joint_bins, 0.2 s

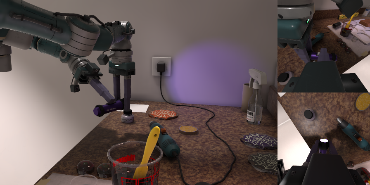R joints 67 12 -65 59 61 -94 27, 427 -93 99, 1 0 -100, 26 -97 0, 32. L joints 62 23 -91 89 82 -19 -10, 375 -111 128, 23 -84 -50, -93 -34 15, 0. Torso joints 698. Camera 0 -880 359, 51 82 -24, 85 -53 0

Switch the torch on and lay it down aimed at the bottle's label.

128 128 128 129 128 128 128 0 128 128 128 128 129 128 127 0 128
